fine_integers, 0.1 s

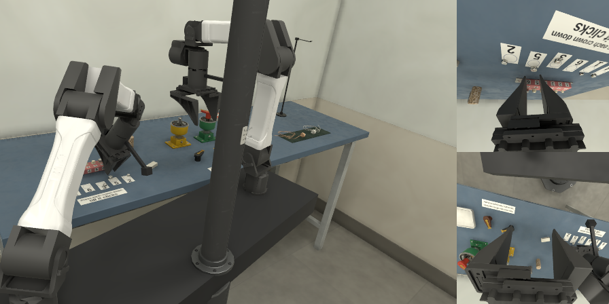R 263 -289 206, -6 0 -100, 3 100 -1, 75. L 429 -78 29, 56 9 -82, -19 98 -2, 25. Camera -364 441 554, 53 -74 -42, -77 -63 13
26339,-28931,20644,-540,-30801,81,7500,42949,-7849,2943,-2488,25219,457,2493

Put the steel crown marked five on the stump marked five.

26363,-28918,20652,-535,-30827,86,7500,42905,-7793,2682,-2476,25247,512,2448
